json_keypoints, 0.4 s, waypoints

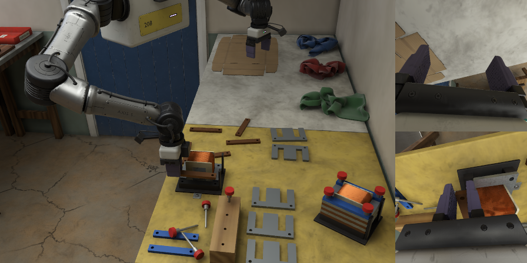R 461 -338 80, 0 1 -100, -55 84 0, 19. L 262 364 179, 0 0 -100, 0 -100 0, 94. Base. Camera 1146 -953 793, -58 61 -54, 74 67 -4
{"right": {"points": [460.5, -339.2, 200.0, 471.4, -355.0, 79.9, 449.9, -321.9, 80.1]}, "left": {"points": [262.3, 364.4, 298.8, 262.1, 307.4, 178.8, 262.1, 421.4, 178.8]}, "base": [0.0, 0.0, 0.000]}

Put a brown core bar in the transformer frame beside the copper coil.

{"right": {"points": [460.4, -339.2, 177.6, 466.7, -346.9, 57.5, 455.5, -329.8, 57.6]}, "left": {"points": [262.6, 364.3, 298.8, 262.5, 307.3, 178.8, 262.4, 421.3, 178.8]}, "base": [0.0, 0.1, 0.000]}
